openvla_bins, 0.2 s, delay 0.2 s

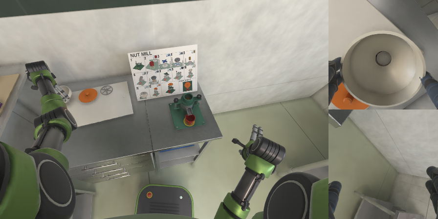R 414 151 702, 42 -21 88, 33 -87 -37, 126, tips 0 -75 146, 12 74 147, -12 74 147. L -646 -104 888, 0 54 84, -77 -54 35, 113, tips 0 64 146, 12 -66 147, -12 -65 147. Base. Camera 778, 0 -55 -84

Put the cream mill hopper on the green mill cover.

128 128 128 128 128 128 255 128 128 128 128 128 128 128 128 128 128 123 121 128 128 128 197 128 128 128 128 128 128 128 128 128 128 128 128
